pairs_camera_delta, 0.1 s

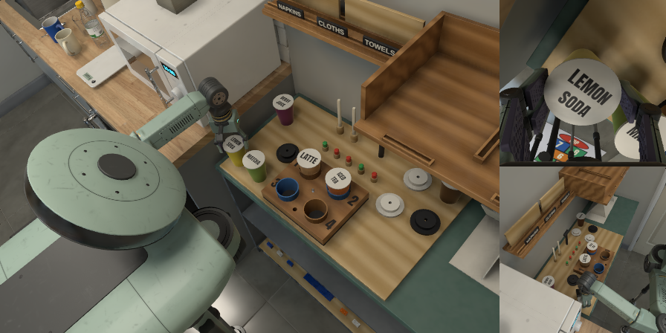R -53 -73 1346, 21 57 79, 97 -1 -25, 72. Base. Camera 1128, -21 -57 -79

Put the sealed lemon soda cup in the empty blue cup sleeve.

position x=-5 y=-19 z=-32 rotation rx=+1.2 ry=-0.6 rz=+0.7 grip=-9 | base forward=+0 left=+0 turn_left=+0.0
